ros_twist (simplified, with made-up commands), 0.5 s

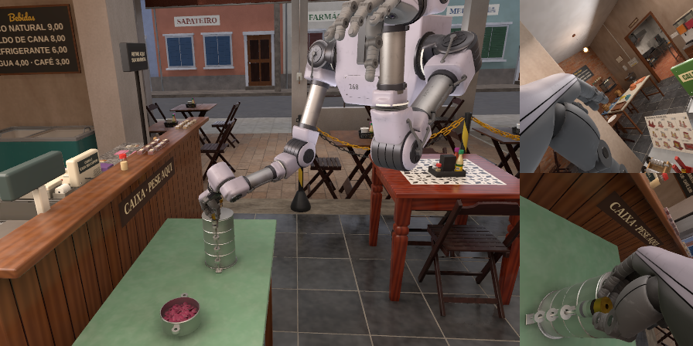R 418 -412 1024, -31 -4 -95, 13 -99 0, 18, tips 15 31 124, 22 63 125, 5 64 125, -12 42 57, -28 40 51. L 566 291 1588, 57 5 -82, -82 -2 -57, 96, tips 15 12 123, 26 -105 124, 5 -106 125, -16 -106 122, -40 -102 103. Base. Camera 1082 676 1601, -60 -74 -31, -77 64 -3

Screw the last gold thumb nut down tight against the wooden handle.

right_twist: {linear: {x: -0.001, y: 0.001, z: 0.000}, angular: {x: 0.01, y: 0.01, z: 0.71}}
right_gripper: {position: 0.019}
right_thumb: {thumb_x: -0.002, thumb_y: -0.029, thumb_z: 0.008}
right_index: {index_x: 0.002, index_y: 0.016, index_z: 0.004}
right_middle: {middle_x: 0.000, middle_y: 0.018, middle_z: 0.006}
right_ring: {ring_x: -0.001, ring_y: 0.000, ring_z: 0.000}
right_little: {little_x: -0.001, little_y: 0.000, little_z: 0.000}
left_twist: {linear: {x: 0.000, y: 0.000, z: 0.000}, angular: {x: 0.00, y: 0.00, z: 0.00}}
left_gripper: {position: 0.096}
left_thumb: {thumb_x: 0.000, thumb_y: 0.000, thumb_z: 0.000}
left_index: {index_x: 0.000, index_y: 0.000, index_z: 0.000}
left_middle: {middle_x: 0.000, middle_y: 0.000, middle_z: 0.000}
left_ring: {ring_x: 0.000, ring_y: 0.000, ring_z: 0.000}
left_little: {little_x: 0.000, little_y: 0.000, little_z: 0.000}
cmd_vel: {linear: {x: 0.000, y: 0.000}, angular: {z: 0.000}}
